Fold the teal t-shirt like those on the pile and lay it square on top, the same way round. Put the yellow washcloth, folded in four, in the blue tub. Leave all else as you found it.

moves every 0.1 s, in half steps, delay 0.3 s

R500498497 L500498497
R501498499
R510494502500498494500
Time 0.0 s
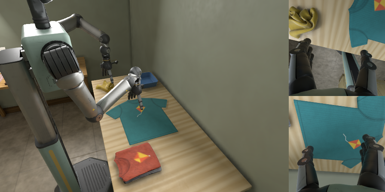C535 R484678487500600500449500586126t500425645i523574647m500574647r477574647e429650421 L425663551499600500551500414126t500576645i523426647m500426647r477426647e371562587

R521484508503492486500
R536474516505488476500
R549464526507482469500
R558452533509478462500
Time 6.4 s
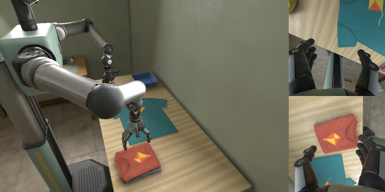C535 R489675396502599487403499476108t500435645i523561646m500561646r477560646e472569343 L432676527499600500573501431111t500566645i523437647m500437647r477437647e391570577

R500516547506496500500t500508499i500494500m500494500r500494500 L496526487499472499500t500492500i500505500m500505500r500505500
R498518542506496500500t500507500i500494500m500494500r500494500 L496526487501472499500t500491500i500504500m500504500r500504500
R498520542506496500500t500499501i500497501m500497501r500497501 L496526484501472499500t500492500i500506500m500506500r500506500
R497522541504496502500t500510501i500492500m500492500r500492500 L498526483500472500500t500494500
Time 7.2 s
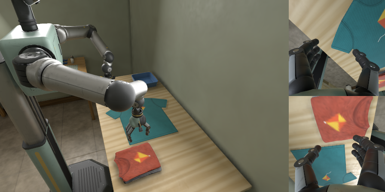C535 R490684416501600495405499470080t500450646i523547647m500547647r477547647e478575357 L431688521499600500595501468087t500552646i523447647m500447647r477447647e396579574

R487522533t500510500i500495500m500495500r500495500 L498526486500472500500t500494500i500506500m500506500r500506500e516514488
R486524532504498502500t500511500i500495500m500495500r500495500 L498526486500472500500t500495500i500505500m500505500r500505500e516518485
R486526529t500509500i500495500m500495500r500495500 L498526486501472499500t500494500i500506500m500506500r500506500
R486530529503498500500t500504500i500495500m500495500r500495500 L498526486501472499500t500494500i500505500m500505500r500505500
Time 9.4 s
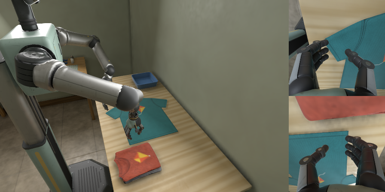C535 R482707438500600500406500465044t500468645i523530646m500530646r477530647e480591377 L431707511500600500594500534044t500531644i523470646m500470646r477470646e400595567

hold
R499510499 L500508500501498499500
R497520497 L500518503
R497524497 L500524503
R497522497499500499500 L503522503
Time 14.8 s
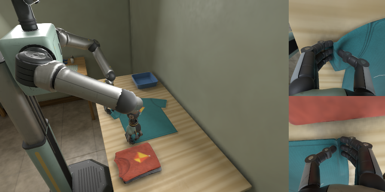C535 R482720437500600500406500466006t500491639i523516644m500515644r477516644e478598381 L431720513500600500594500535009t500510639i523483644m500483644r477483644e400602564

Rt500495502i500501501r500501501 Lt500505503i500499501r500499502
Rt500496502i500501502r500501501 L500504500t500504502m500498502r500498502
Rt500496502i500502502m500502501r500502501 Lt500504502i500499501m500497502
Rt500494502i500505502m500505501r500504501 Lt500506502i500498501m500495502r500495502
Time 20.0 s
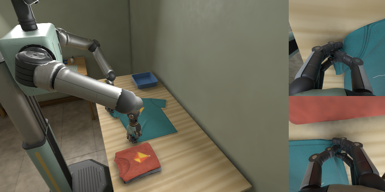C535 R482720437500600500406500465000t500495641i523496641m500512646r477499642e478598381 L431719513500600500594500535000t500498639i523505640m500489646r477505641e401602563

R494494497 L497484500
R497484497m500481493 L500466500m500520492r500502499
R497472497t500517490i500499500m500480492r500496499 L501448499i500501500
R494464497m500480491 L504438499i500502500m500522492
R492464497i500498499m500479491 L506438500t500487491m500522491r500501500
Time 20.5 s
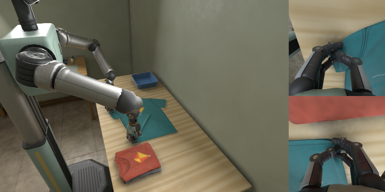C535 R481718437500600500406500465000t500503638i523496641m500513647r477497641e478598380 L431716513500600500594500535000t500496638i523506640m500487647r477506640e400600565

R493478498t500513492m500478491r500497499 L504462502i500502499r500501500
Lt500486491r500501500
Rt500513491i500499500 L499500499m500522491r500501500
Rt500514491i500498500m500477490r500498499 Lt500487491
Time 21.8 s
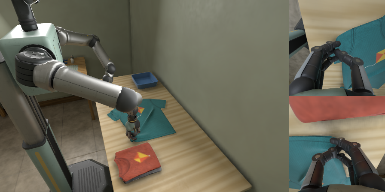C535 R481712436500600500406500465000t500504639i523492640m500513649r477493641e479594378 L433704513500600500594500535000t500503642i523498645m500490649r477498645e400594567

Lm500503499
Ri500498500m500475489
Rr500498500
Rm500474489
Rt500517488
Rr500498499 Lm500504499
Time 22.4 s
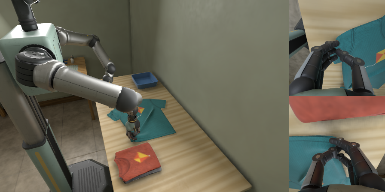C535 R481712437500600500406500465000t500504640i523490640m500513649r477491640e479594378 L433704513500600500594500535000t500505642i523497646m500491648r477497646e400594567

Rm500473488
Rt500518488i500499500r500498499
Rt500518487i500498499
Rm500471487r500498500
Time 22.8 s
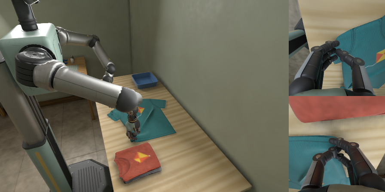C535 R480712437500600500406500465000t500504640i523489640m500513650r477489640e479594378 L433704513500600500594500535000t500505642i523497646m500492648r477497646e400594567

Rt500519486i500498499
Rm500470487 Lt500499500m500503498
Rr500498499
hold
Rt500520485
Rm500468486
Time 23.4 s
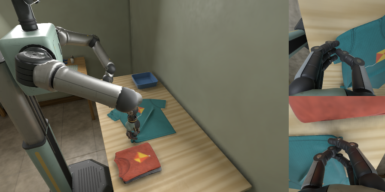C535 R481712436500600500406500465000t500504642i523487639m500515651r477488640e479594378 L433704513500600500594500535000t500505643i523497646m500492648r477497646e400594567

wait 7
Ri500499500 L499500499t500500501i500499500
Rt500521484 L500502497t500503501i500498500m500502499r500498500
L502504496t500508501i500493500m500497499r500493500
L500506494t500506501i500495500m500499499r500495500
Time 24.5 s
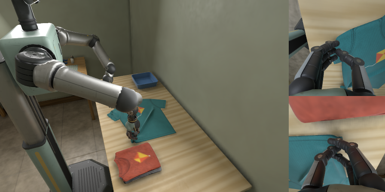C535 R481712436500600500406500465000t500504643i523487639m500515651r477487639e479594378 L433704513500600500594500535000t500505642i523497646m500491648r477497646e400594567

L502508493t500507501i500493501m500496500r500493501
L502508493t500504501i500496501m500498500r500496501
L502506496t500506501i500494501m500495500r500494501
L502506496t500503501i500497500m500498500r500497500
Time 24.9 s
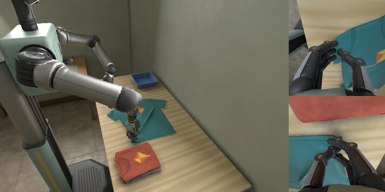C535 R481712436500600500406500465000t500504643i523486639m500515651r477487639e479594378 L433706512500600500594500535002t500510644i523492646m500490647r477492646e401595566

L503506494t500504501i500495500m500496500r500495500
L502506493t500501501i500498500m500499500r500498500
L502506493t500504500i500495500m500496499r500496500
L503506494t500501500i500499500m500499500r500499500
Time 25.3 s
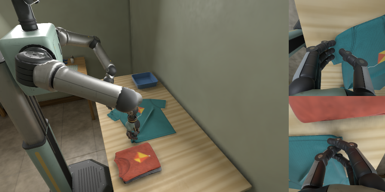C535 R481712436500600500406500465000t500504643i523486639m500515651r477487639e479594378 L434708512500600500594500535011t500515645i523487647m500486647r477487647e402596565

L503506494t500504500i500496500m500496500r500496500
L503506494t500501500i500499500m500499500r500499500
L500506494t500504500i500496500m500496500r500496500
L500506494t500501500i500499500m500499500r500499500
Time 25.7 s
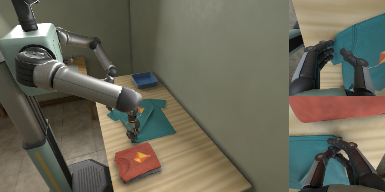C535 R481712436500600500406500465000t500505643i523486639m500515651r477487639e479594378 L435709510500600500594500535016t500518645i523484647m500484647r477484647e403598564

L502506496t500504500i500496500m500496500r500496500
L502506496t500501500i500499500m500499500r500499500
L502504496t500504500i500496500m500496500r500496500
L500502497t500507500i500494500m500494500r500494500
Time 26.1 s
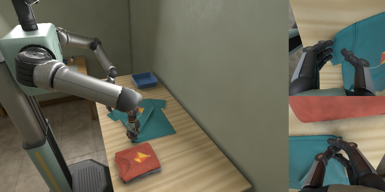C535 R481712436500600500406500465000t500504643i523486639m500515651r477487639e479594378 L436711509500600500594500535021t500520645i523481647m500481647r477481647e404599563

Lt500510500i500491500m500491500r500491500
Lt500512500i500489500m500489500r500489500
Lt500511500i500490500m500490500r500490500
L499498499
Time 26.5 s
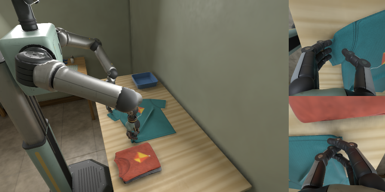C535 R481712436500600500406500465000t500504643i523486639m500515651r477487639e479594378 L436712509500600500594500535031t500525645i523476647m500476647r477476647e404599562

hold
hold
L501504499
L503512497
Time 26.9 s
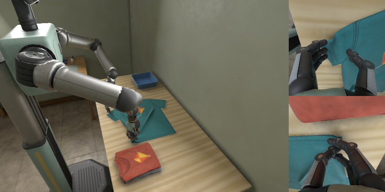C535 R481712436500600500406500466000t500505643i523486639m500515651r477487639e479594378 L436712509500600500594500535052t500536645i523466647m500466647r477466647e405599562

L504516496
L505516493
L505516493499500499500
L504516496
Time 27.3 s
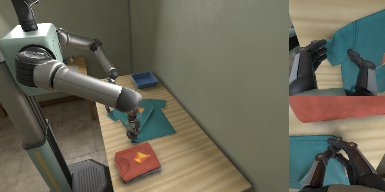C535 R481712436500600500406500466000t500504643i523486639m500515651r477487639e479594378 L437714509500600500594500535054t500537645i523465647m500465647r477465647e405601561

L503512497
hold
hold
hold
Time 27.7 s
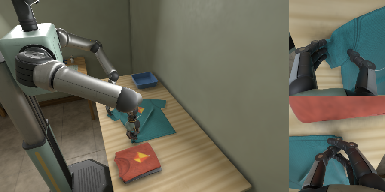C535 R481712436500600500406500465000t500504643i523486639m500515651r477487639e479594378 L438718508500600500594500535054t500537645i523465647m500465647r477465647e406603559

hold
hold
L497502500
L497504500
L497504500
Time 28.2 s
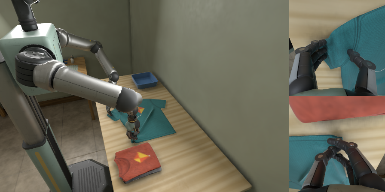C535 R481712436500600500406500466000t500504643i523486639m500515651r477487639e479594378 L438718507500600500594500535054t500537645i523465647m500465647r477465647e406603559

L499504499
L499504499
L499504499
Lm500499500
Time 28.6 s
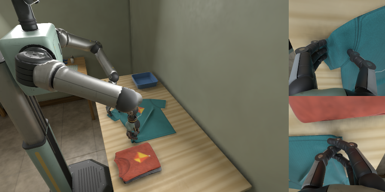C535 R481712436500600500406500466000t500504643i523486639m500515651r477487639e479594378 L438719507500600500594500535054t500537645i523465647m500465647r477465647e406603559

Lr500499500
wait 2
L497504500t500499500
Lt500494499i500503500m500503500r500503500
Lt500489498i500506499m500506499r500506499
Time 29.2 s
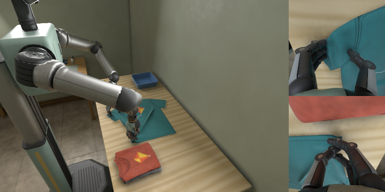C535 R480712436500600500406500466000t500504643i523486639m500515651r477487639e479594378 L438719507500600500594500534055t500537645i523465647m500465647r477465647e406603559

Lt500486497i500508499m500508499r500508499
L500502500t500487497i500508499m500508499r500508499
L500502500i500507500m500507500r500506500
Lt500496500i500505500r500505500
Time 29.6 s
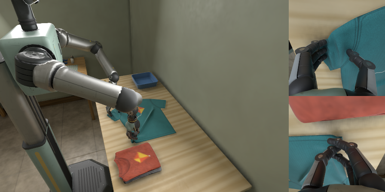C535 R480712436500600500406500465000t500504643i523486639m500515651r477487639e479594378 L438719507500600499594500535046t500531644i523468646m500468646r477468646e406604559

Lt500499501
L499504501t500501501
Lt500502502r500501501
Lm500501501
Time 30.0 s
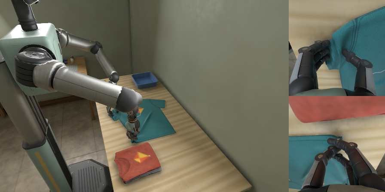C535 R481712436500600500406500465000t500504643i523486639m500515651r477487639e479594378 L438719507500600500594500535029t500522642i523475646m500475645r477475646e406604559

Lt500502501
hold
Lt500502501i500499501m500500501r500499501
L499502501i500500501r500500501
hold
L499504501t500499500i500502500m500501500r500502500
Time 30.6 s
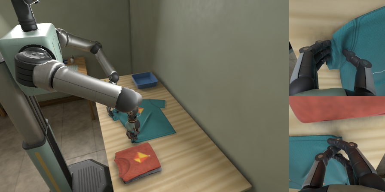C535 R480712436500600500406500466000t500504643i523486639m500515651r477487639e479594378 L438719507500600499594500535032t500525645i523476647m500475646r477476646e406604559

Lt500498500i500501500r500501500
Lt500493498i500503499m500503499r500503499
Lt500488497i500506499m500506499r500506499
Lt500487496i500507499m500507499r500507499
Li500506499r500506499
Lt500492497i500505499m500505499r500505499
Li500505499m500505499r500505499
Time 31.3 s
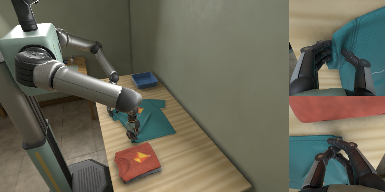C535 R481712436500600500406500465000t500505643i523486639m500515651r477487639e479594378 L438719507500600499594500535018t500516643i523481646m500480645r477480645e406604559

L499502499t500496499m500504500
L499504499t500497500r500503500
hold
Lt500500501i500500501r500500501
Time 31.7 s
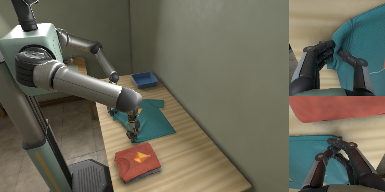C535 R481712436500600500406500465000t500504643i523486639m500515651r477487639e479594378 L438720507500600500594500535006t500509641i523487645m500486644r477486644e406604559

Lt500499500i500501500m500501500r500501500
Lt500496499i500503500m500503500r500502500
Lr500503500
Lt500496499i500503500
Lt500496499m500503500r500502500
Li500502500r500502500
Lt500495499m500504500r500502500
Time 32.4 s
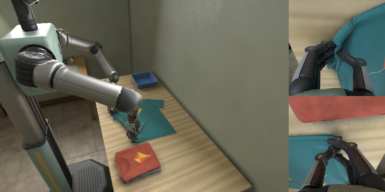C535 R480712436500600500406500466000t500505643i523486639m500515651r477487639e479594378 L438720507500600500594500534003t500508641i523489645m500487644r477489644e406604558

L499504501t500495498i500502500r500502500
Lm500505500r500502500
Lt500495498i500502500r500502500
Lr500502500
hold
Lt500494497i500502499m500505499r500502499
Lm500506499
hold
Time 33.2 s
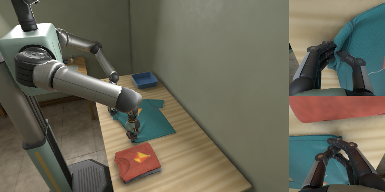C535 R480712436500600500406500465000t500505643i523486639m500515651r477487639e479594378 L438720507500600499594500534002t500507642i523493644m500488645r477492644e406604559

Lr500502500
R497500500t500519485i500501501m500470486
R497502500t500510493i500507504m500477490r500506503
R497504500t500501498i500512506m500483493r500512505
R497504500t500489502i500518506m500491495r500518506
R496502498t500492502i500511505m500487495r500511505
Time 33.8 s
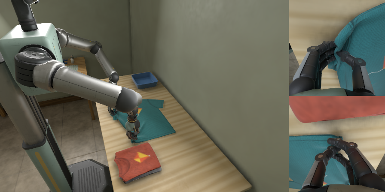C535 R480712436500600500406500466000t500504643i523488640m500515651r477488640e479594378 L438720507500600499594500534002t500507642i523493644m500488645r477492645e406604559

R496502498t500490501i500510503m500493496r500509503
R497502500t500478501i500501501m500492497r500501501
R497502500t500499498i500503500m500497498r500503500
R497502500
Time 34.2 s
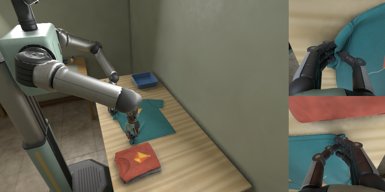C535 R480713436500600500406500466000t500493646i523503647m500508648r477503646e479595378 L438720507500600499594500534002t500507642i523493644m500488645r477493645e406604559

Rt500505499i500505500m500505500r500505500
R497500500t500501499i500505500m500506500r500505500
R497500500t500495499i500508500m500508500r500508500
R497502500t500499500i500503500m500503500r500503500
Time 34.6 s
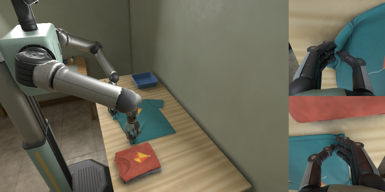C535 R480714436500600500406500466000t500489645i523506646m500506646r477506646e479595378 L438720507500600499594500534002t500507642i523493644m500488645r477493645e406604559

Rt500496500i500504500m500504500r500504500
Rt500494500i500506500m500506500r500506500
hold
Rt500495500
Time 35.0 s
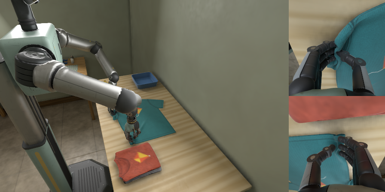C535 R479714436500600500406500466007t500487645i523512646m500512646r477511646e479596378 L438720507500600499594500534002t500507642i523493644m500488645r477493645e406604559

hold
Rt500497500i500502500m500502500r500502500
Ri500502500
Rt500497500i500503500m500503500r500503500
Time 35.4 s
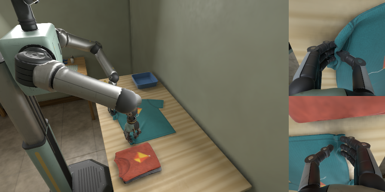C535 R479714436500600500406500465020t500480645i523518646m500518646r477518646e479596378 L438720507500600499594500534002t500507642i523493644m500488645r477493645e406604559

hold
R499500501t500498500i500503500m500503500r500503500
Rt500496500i500504500m500504500r500504500
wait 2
Rt500498500i500502500m500502500r500502500
R499498499t500495500i500505500m500505500r500505500
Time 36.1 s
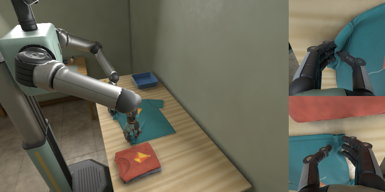C535 R479714437500600500406500466028t500477645i523522647m500522646r477522646e479596378 L438720507500600499594500534002t500507642i523493644m500488645r477493645e406604559

R500496500t500497500i500502500m500502500r500503500
Rt500495500i500505500m500505500r500505500
R501496501t500493500i500507500m500507500r500507500
Rt500492500i500508500m500508500r500507500
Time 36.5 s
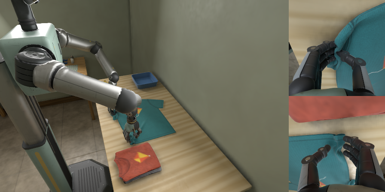C535 R479714436500600500406500465036t500472645i523526647m500526646r477526646e479596378 L438720507500600499594500534002t500507642i523493644m500488645r477493645e406604559

hold
Rr500503500
hold
R499502499
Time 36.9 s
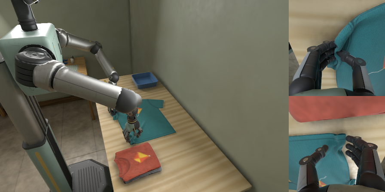C535 R480714437500600500406500466050t500466645i523533647m500533646r477533646e479595378 L438720507500600499594500534002t500507642i523493644m500488645r477493645e406604559

R500510497
R500516497
R500520497501500501500
R500518497
hold
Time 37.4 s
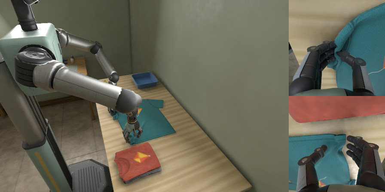C535 R480715436500600500406500465052t500464645i523534647m500534646r477534646e478596379 L438720507500600499594500534002t500507642i523493644m500488645r477493645e406604559

R500500500
hold
hold
hold
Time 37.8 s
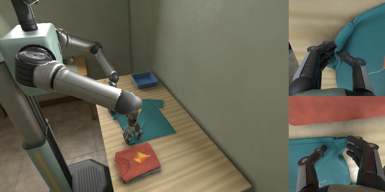C535 R480718436500600500406500465052t500464645i523534647m500534646r477534646e478598379 L438720507500600499594500534002t500507642i523493644m500488645r477493645e406604559

hold
R499500501
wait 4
R500502500
R500506500
R497506500
R497504500
R497504500
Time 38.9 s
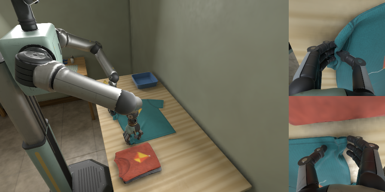C535 R480719436500600500406500465052t500464645i523534647m500534646r477534646e478598379 L438720507500600499594500534002t500507642i523493644m500488645r477493645e406604559

R497504500
R499504499
R499504499
hold
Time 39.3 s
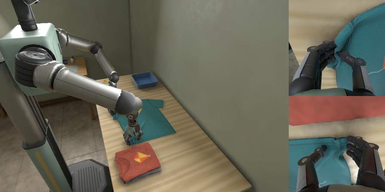C535 R480720436500600500406500466052t500464645i523534647m500534646r477534646e477599379 L438720507500600499594500534002t500507642i523493644m500488645r477493645e406604559

hold
Rt500502500i500498500m500498500r500498500
Rt500504500
Rt500509499i500495500m500496500r500496500
Rt500514497i500492499m500493499r500493499
Rt500514497i500492499m500493499r500493499
Rt500511498i500492499m500493499r500493499
R499504499t500508498i500493499m500494499r500494499
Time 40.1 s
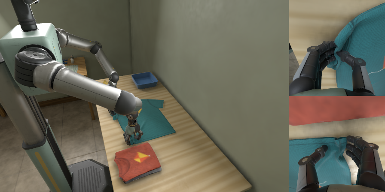C535 R480720436500600500406500466043t500470644i523532646m500531646r477530646e477599379 L438720507500600499594500534002t500507642i523493644m500488645r477493645e406604559

Rt500506500i500494500m500495500r500495500
Rt500502501r500497500
Rt500499502m500499501r500499501
R499504499t500498502
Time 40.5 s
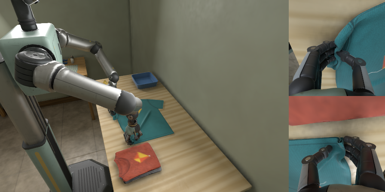C535 R480720436500600500406500465025t500481642i523524645m500523645r477523645e477599380 L438720507500600499594500534002t500507642i523493644m500488645r477493645e406604559

Rt500496502i500500501r500501501
Rt500494502i500500501m500500501
Rt500494502
Rt500497502i500500501m500499501r500499501
Rm500501500r500500501
R501504499t500503500i500498500m500498500r500497500
Rt500508498i500495499m500495499r500494499
R499504499t500510497i500493498m500493498r500493498
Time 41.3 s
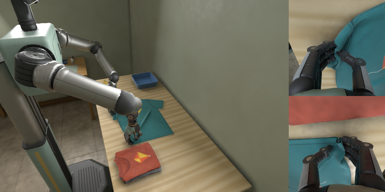C535 R480720436500600500406500465024t500480643i523522646m500522646r477522647e477599380 L438720507500600499594500534002t500507642i523493644m500488645r477493645e406604559

Rt500509497m500494498r500494498
Rt500507498i500495499m500495499r500495499
R499502499
Rt500504500i500497500m500497500r500497500
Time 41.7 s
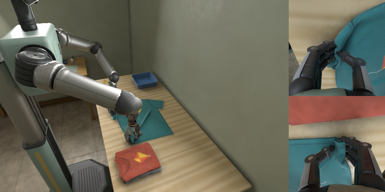C535 R480720436500600500406500465010t500488641i523516645m500516645r477516645e477599380 L438720507500600499594500534002t500507642i523493644m500488645r477493645e406604559

R500504500i500497500m500497500r500497500
Rt500503500i500497500m500497500
hold
Rt500503499i500497500m500496500r500498500
Rt500504499r500498500
